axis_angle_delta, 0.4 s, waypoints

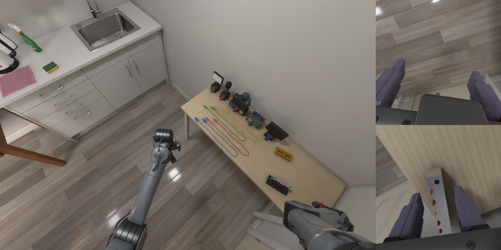R -51 -645 52, 0 0 -100, 18 -98 0, 46. L 462 36 245, 0 0 -100, 0 -100 0, 94. Base. Camera 220 -13 1038, 42 -9 -90, -22 -98 0

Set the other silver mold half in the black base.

right position: 0.0 0.0 0.0; rotation: -0.14 -0.99 0.01 0.5; gripper: 2.5
left position: 0.0 0.0 0.0
base: 0.0 0.0 0.0
